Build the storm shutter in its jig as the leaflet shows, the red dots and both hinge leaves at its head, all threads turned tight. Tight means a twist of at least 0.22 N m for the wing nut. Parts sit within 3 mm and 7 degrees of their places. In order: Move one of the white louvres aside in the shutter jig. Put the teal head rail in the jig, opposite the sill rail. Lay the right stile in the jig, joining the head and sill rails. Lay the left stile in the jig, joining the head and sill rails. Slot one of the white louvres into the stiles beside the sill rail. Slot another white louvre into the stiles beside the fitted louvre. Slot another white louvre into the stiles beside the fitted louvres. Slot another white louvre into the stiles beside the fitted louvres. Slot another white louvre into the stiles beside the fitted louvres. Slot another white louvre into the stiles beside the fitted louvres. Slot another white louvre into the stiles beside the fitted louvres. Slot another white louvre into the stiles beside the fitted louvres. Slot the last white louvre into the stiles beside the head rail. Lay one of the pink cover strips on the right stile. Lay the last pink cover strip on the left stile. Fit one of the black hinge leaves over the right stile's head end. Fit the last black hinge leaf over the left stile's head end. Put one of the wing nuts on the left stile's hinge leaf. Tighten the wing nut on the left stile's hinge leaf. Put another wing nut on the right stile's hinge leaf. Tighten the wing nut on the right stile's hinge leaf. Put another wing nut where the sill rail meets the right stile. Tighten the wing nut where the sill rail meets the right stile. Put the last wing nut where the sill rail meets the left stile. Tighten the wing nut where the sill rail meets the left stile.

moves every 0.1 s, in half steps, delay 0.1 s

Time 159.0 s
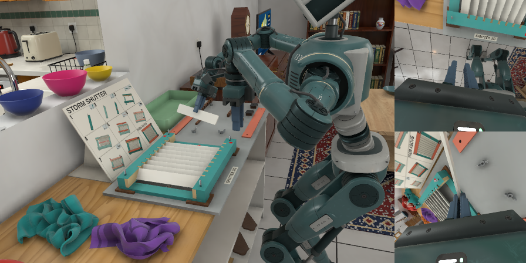C523 R491623586462584462559554560004e573560648 L523595473500600500542500591018e549568407

R498506391480452514500
R499518408482460510500
R500536437487472506500
R500546465491484504500
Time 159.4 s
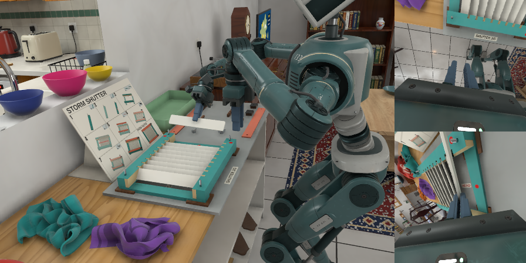C523 R491625563472574438531568567004e566572642 L523595473500600500542500591018e549568407

R499542486
R500530496499498502500
R500514500
hold
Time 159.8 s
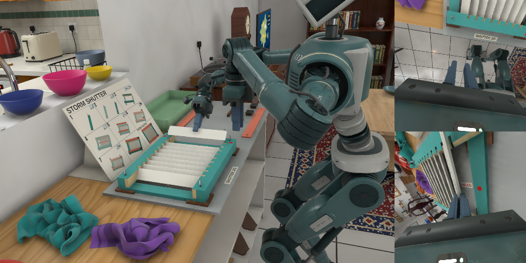C523 R491633558475570433524571566004e564580640 L523595473500600500542500591018e549568407

hold
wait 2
R501502498
R502504497500498500500
R502508497
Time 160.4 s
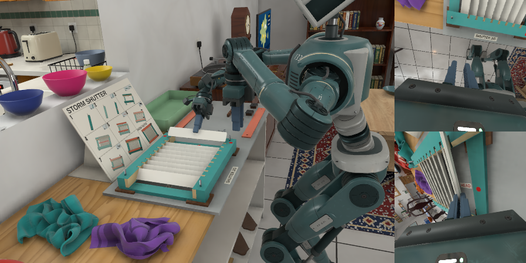C523 R491634558475571434524571566004e564581640 L523595473500600500542500591018e549568407

R498508499e498496499
R498508499e498496499
R498506496
R500508493
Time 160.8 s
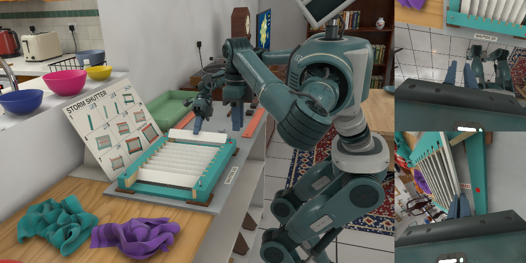C523 R491635557476570433524571566004e563581639 L523595473500600500542500591018e549568407

R497512489
R495516485
R492520481
R494520480
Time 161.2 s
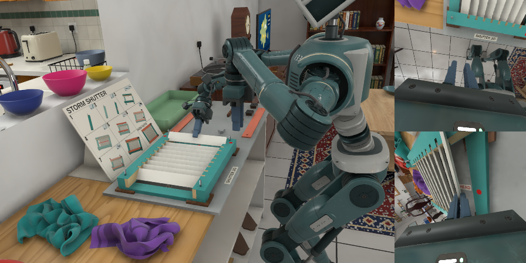C523 R490638555476570433523571566004e562582637 L523595473500600500542500591018e549568407

R492520481
R494518483
R495514485
R496510491
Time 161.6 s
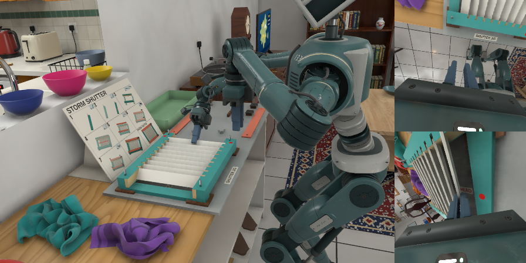C523 R488642551476571433523571567004e559585634 L523595473500600500542500591018e549568407

hold
hold
hold
R500502500500500500514
hold
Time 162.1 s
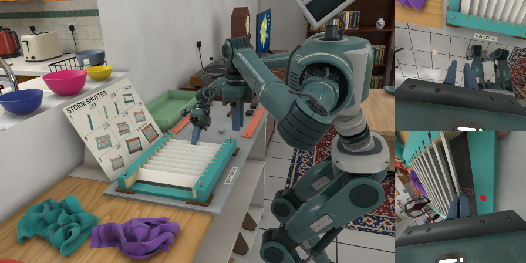C523 R488643550476570433524571566004e559585633 L523595473500600500542500591018e549568407

hold
hold
R501496503
R502490508
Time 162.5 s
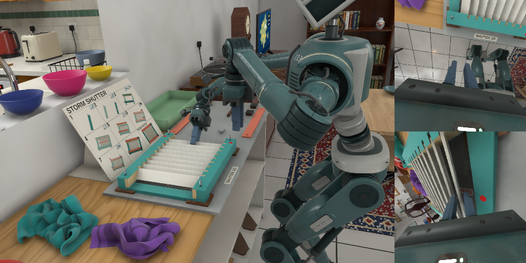C523 R488643550476570433524571566018e559586632 L523595473500600500542500591018e549568407

R506480520500502500500
R514472532501504498500
R526474546505512499500
R541480560512524496500
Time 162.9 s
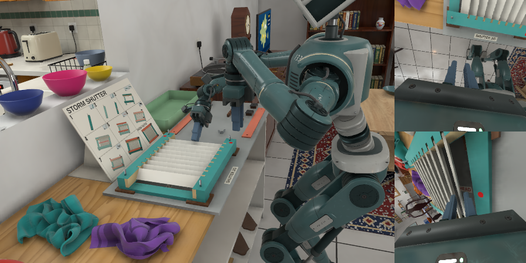C523 R490639554475571434525571566018e561583636 L523595473500600500542500591018e549568407

R555490571517536491532e542416551
R566500580519546488500e545404541
R575508585519552484500
R578510587520554479500
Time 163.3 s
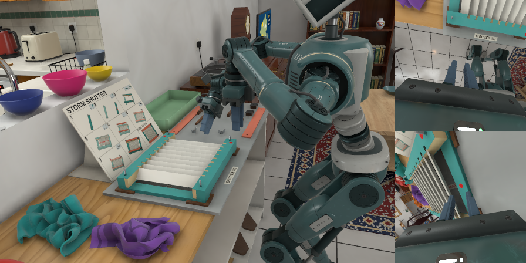C523 R501637569464579450544561565031e570567646 L523595473500600500542500591018e549568407

R582510589519556476500
R585510591517558475500
R585510591515558474500e560484532
R586510589514558473500e563496531
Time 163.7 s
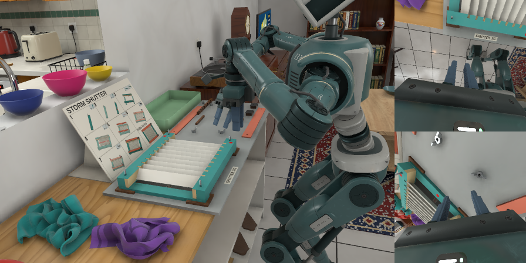C523 R518639587463589476576545547050e582559654 L523595473500600500542500591018e549568407

R588510590510558471500e572514532
R589510589507556469500e577520530
R592508588505558468500e582528526
R593508586502558469500
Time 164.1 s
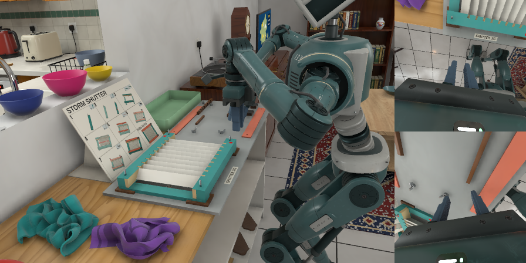C523 R536641606475597495596526514050e598560660 L523595473500600500542500591018e549568407

R590510580499554471500
R575512569497546475500
R558516551496536479500
R535516531498522487500
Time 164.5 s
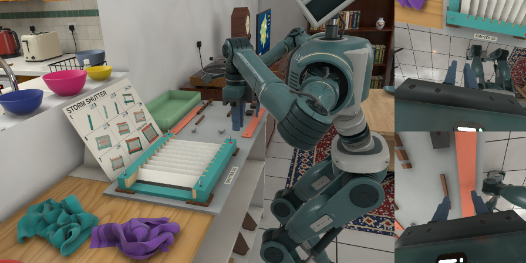C523 R554643622493600500597507476050e616565664 L523595473500600500542500591018e549568407

R517512515500510493500e513514501
hold
R501502503
hold
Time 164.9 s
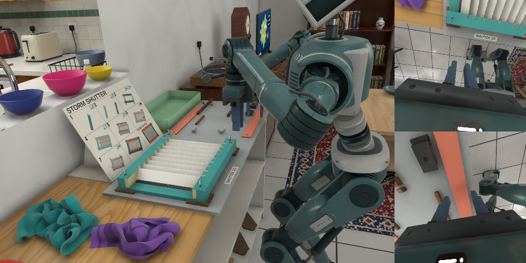C523 R559645626499600499594500466050e621568664 L523595473500600500542500591018e549568407

hold
R500506500
R502514501
R502524501
R502528501
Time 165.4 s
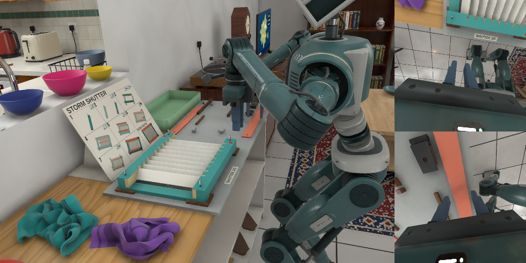C523 R559647626499600500594500466050e621568664 L523595473500600500542500591018e549568407

R500524500
R500516500
R500508500
hold
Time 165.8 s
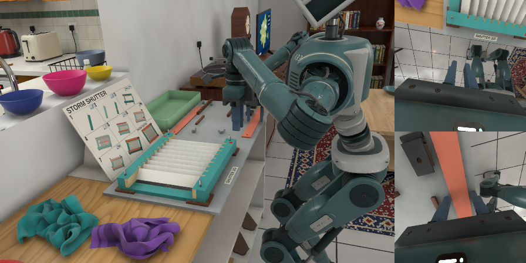C523 R559651626499600500594500466050e619569664 L523595473500600500542500591018e549568407

hold
R500500500500500500460
R500500500500500500460
R500500500500500500460
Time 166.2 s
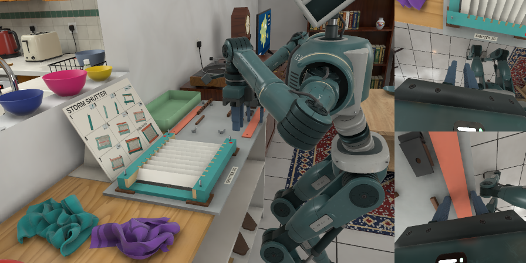C523 R559652626499600500594500466044e619569664 L523595473500600500542500591018e549568407

R500500500500500500460
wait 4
R498492499
R496482495500502500500
R490462482500504500500
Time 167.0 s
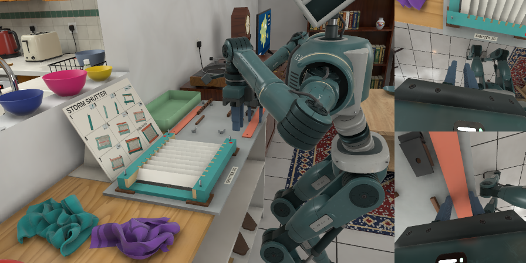C523 R559651626499600500594500466039e619569664 L523595473500600500542500591018e549568407

R482446468500508500500
R471432452500510500500
R465428442500512500500
R460430434500514500500e423458484
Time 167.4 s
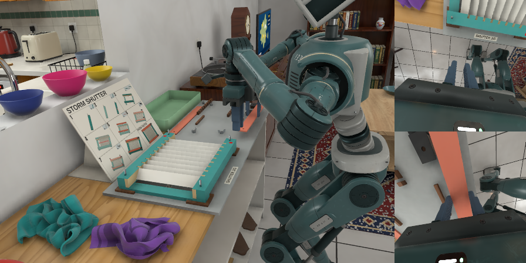C523 R555641620499600500592501461039e614566663 L523595473500600500542500591018e549568407

R457438428500514500500
R452456420500516500500
R451476415500518500500
R447492410498518499500
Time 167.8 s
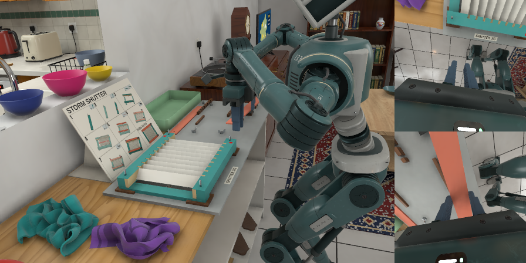C523 R547628605499600501587501452039e597558659 L523595473500600500542500591018e549568407

R446498407498518499500
R443500405499520502500e399488435
R445500406499520502500e408492428
R448500412499518502500e421494429
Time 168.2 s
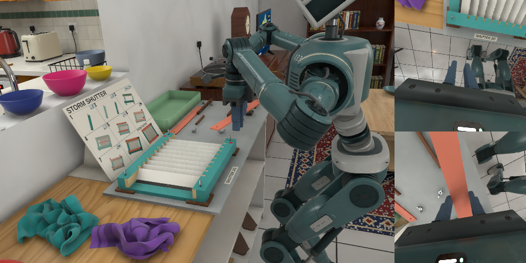C523 R535627586500600501580500440039e574555648 L523595473500600500542500591018e549568407

R454500421499516502500
R465498442499512502500
R478500463500508500500
R489500484
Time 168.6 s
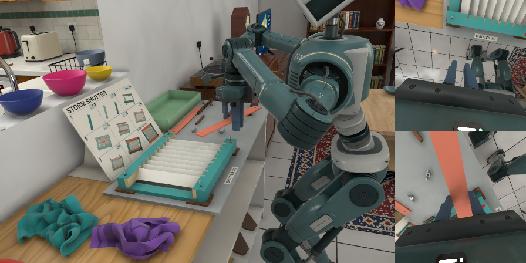C523 R526627569500600501572501431039e560554634 L523595473500600500542500591018e549567407

hold
R500500500499500502500
hold
hold
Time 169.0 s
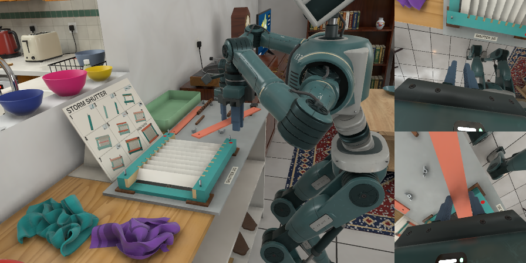C523 R524627567500600501571501430039e558555632 L523595473500600500542500591018e549567407

B500501501
B501503509
B501506523
B502511539
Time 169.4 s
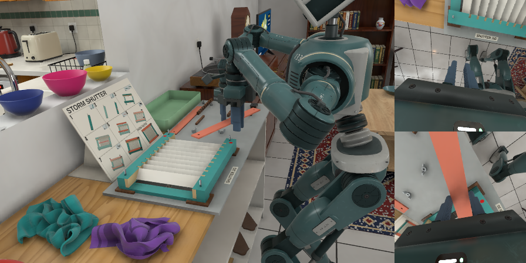C523 R523627565499600500572501431039e557555631 L523595471500600500540500592018e550567406

B503515552
B504519563
B504520569
B503521572
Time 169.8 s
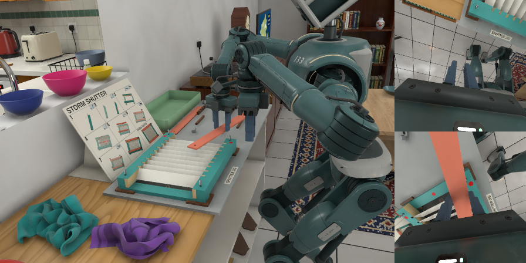C523 R515627544500600500582501443039e540555617 L530595451500600500525500597018e565567394

B503520569
B503518563
B503515553
B502512540
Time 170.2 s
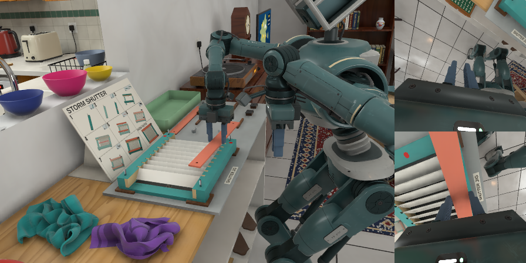C523 R510627518499600500592501461039e520555593 L543595429499600500506500600018e589567379

B501507524
hold
hold
hold
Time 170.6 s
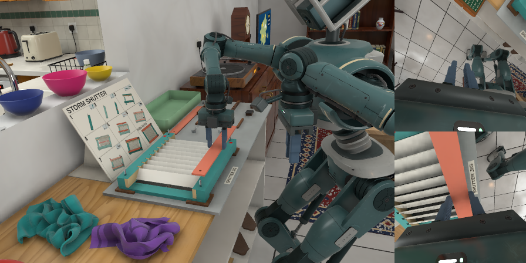C523 R510627509499600500594501466039e513555583 L548595423499600500500500600018e600567375

hold
hold
hold
R499506502
R499514502
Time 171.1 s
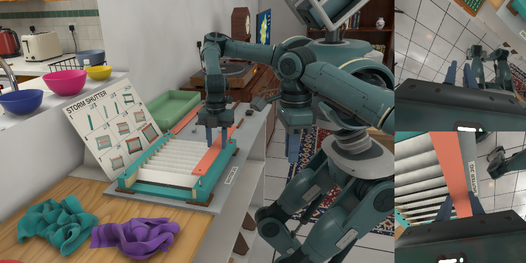C523 R510627510499600500594501466039e513555583 L548595424500600500500500600018e599567375

R498520503500502500500
R500522504
R500520504
R499514502
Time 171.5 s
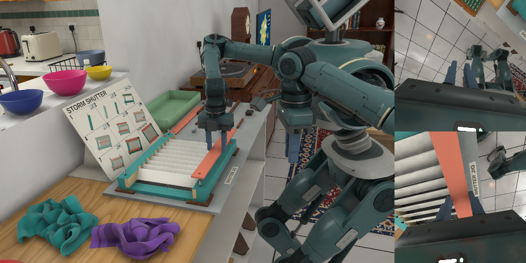C523 R509631510499600500594501465039e513557583 L548595424500600500500500600018e599567375

hold
R500502500
hold
hold
hold
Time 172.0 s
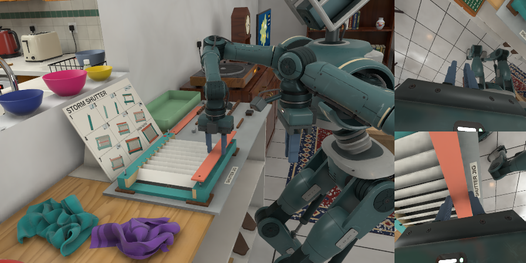C523 R509633511499600500594501465039e513558583 L548595424500600500500500600018e599567375

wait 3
R501498498
R500498496500498500500
hold
R499500497
hold
hold
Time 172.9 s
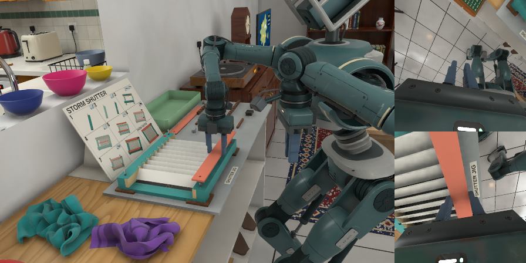C523 R509633510499600500594501466039e512558583 L548595424500600500500500600018e599567375

R499500497
R500500496
R501500498
R501500503
hold
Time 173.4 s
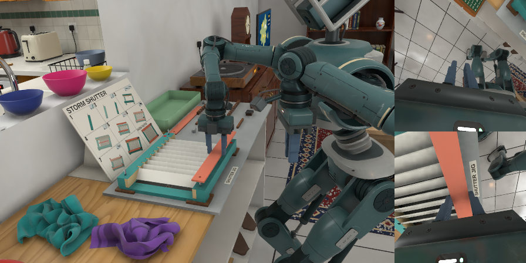C523 R509633509499600500594501466039e512558582 L548595424500600500500500600018e599567375

hold
hold
R500502500
R500506500
R500512500
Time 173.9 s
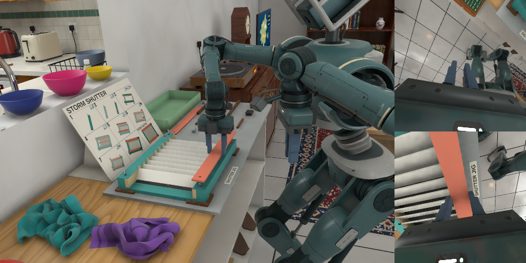C523 R509633510499600500594501466039e512558583 L548595424500600500500500600018e599567375

R500518500
R500524500
R500526500
R500522500
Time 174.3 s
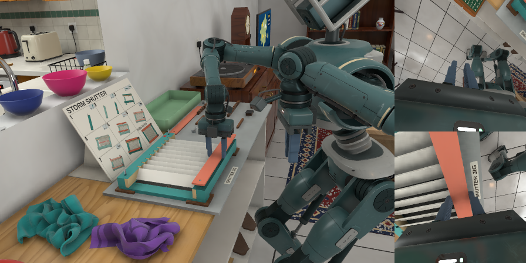C523 R509636510499600500594501466039e512560582 L548595424500600500500500600018e599567375

R500512500
R500504500
hold
hold
R500502500500500500514
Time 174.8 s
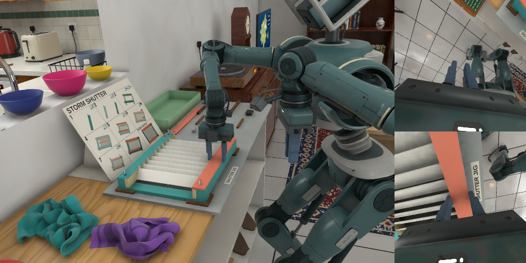C523 R509639510499600500594501466039e512561582 L548595424500600500500500600018e599567375

hold
hold
hold
R500496500
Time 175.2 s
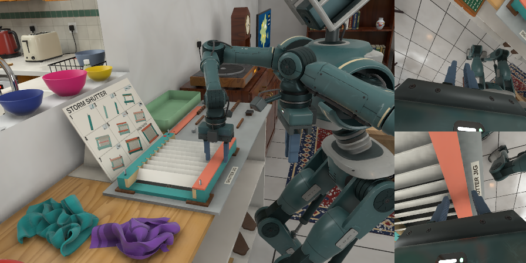C523 R509640510499600500594501466053e512562582 L548595424500600500500500600018e599567375

R500488500
R499478506499504502500
R497468517499510502500
R493468535500524500500
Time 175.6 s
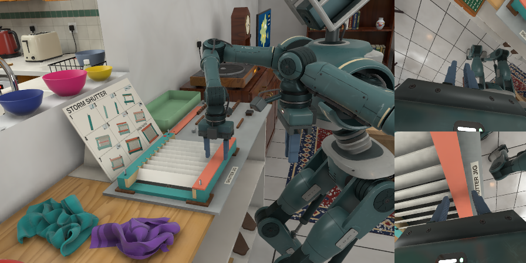C523 R509636511499600500593501464053e512560583 L548595424500600500500500600018e599567375

R486478562500542500500
R482490585500556500500e528486578
R477498600501566498500e537488590
R476502607501570498493
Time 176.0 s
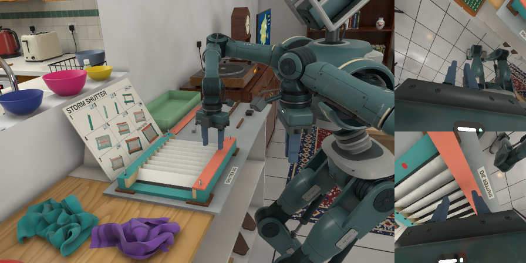C523 R506632525498600500577501436053e516557594 L548595424500600500500500600018e599568375

R476504609500572500500
R476502609500572500500
R474502608500574500500
R474502608501572498500e558508567
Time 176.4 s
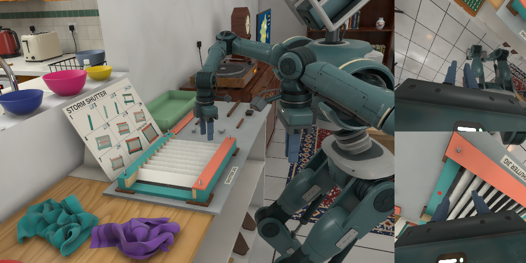C523 R501633548499600499534500406049e527558614 L548595424499600500500500600018e599568375

R476502609501572498500e561504562
R476502609502572501500
R476502609502572501500
R474502608500572500500
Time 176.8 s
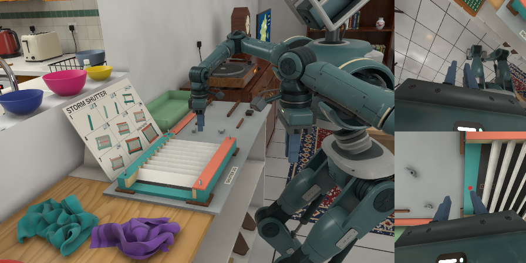C523 R496633571499600500481499402046e540559627 L548595424500600500500500600018e599567375

R474502608500572500500
R476502607503570499500
R476502609503572499500
R476502609500572500500e530506516
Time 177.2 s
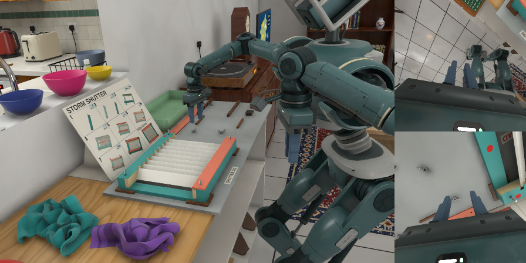C523 R490633593499600500434499425046e551563635 L548595424500600500500500600018e599567375

R477504608500572500500e523504512
R476502607500572500500e516502508
R477502608500570500500
R474500608502572501500
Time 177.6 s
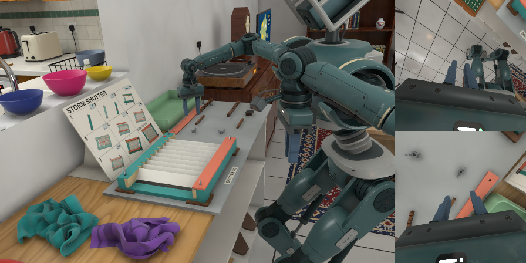C523 R485634616500600499405499469046e556564638 L548595424500600500500500600018e599567375

R474502608502572501500
R476506598502566501500
R481510582500554500500
R486512559500540500500
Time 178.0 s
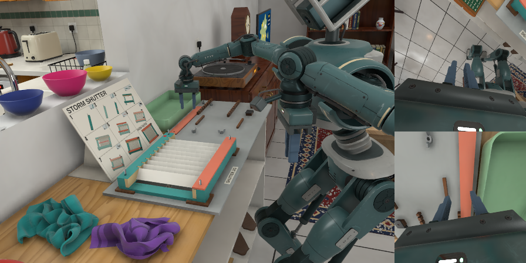C523 R480635638499600499402499519046e555565637 L548595424500600500500500600018e599567375

R493512535502524501500
R496510514502510501500
hold
hold
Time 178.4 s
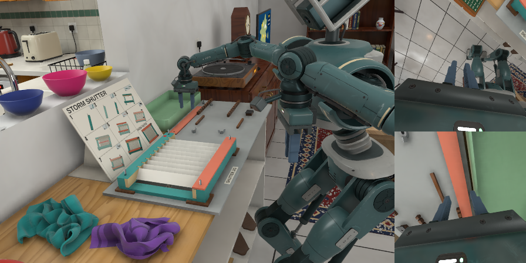C523 R478637645499600499406499534046e552566636 L548595424500600500500500600018e599567375

hold
hold
R499506502
R499512502
R498524499
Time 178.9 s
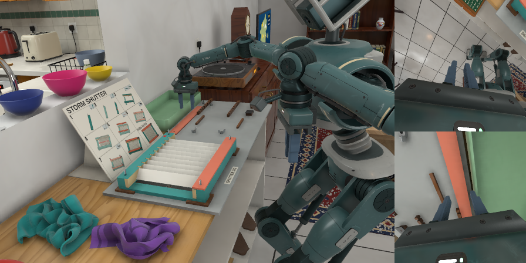C523 R478638645499600499406499534046e552566636 L548595424500600500500500600018e599567375

R499532497
R501540498
R500542500
R498540499
